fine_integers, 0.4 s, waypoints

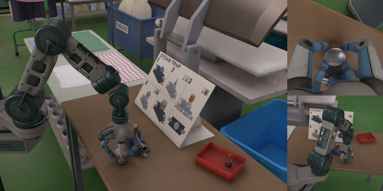R 511 -114 34, 0 0 -100, -5 100 0, 50, tips 0 -36 157, 36 0 157, 0 34 158, -34 0 157. Base. Camera 565 -1011 799, 3 87 -49, 100 -2 2
51099,-11407,3429,-800,31362,-13,5046,0,-3572,15727,3556,0,15718,0,3374,15755,-3381,0,15748,0,0,0

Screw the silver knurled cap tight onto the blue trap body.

51104,-11419,4413,-802,31359,-15,3294,0,-1771,15013,885,0,14531,0,729,14532,-489,0,14467,71,1,0
